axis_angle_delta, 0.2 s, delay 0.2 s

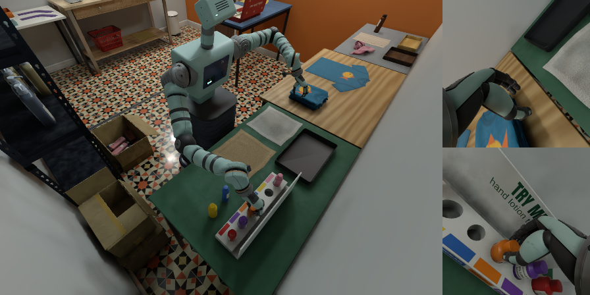R 663 -376 78, 0 1 -100, 100 -1 0, 21, tips 13 19 105, 17 53 106, 3 52 105. L 440 378 125, 0 0 -100, -100 0 0, 39, tips 13 -14 104, 18 -65 105, 4 -65 105. Base. Camera 777 -708 848, -42 48 -77, 74 67 1

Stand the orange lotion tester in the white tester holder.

right position: 0.0 0.0 0.0; gripper: 3.5; thumb: 0.0 -0.4 0.0; index: 0.0 1.0 -0.1; middle: 0.0 1.0 0.0
left position: 0.0 0.0 0.0; gripper: 3.9; thumb: 0.0 0.0 0.0; middle: 0.0 0.0 0.0
base: 0.0 0.0 0.0
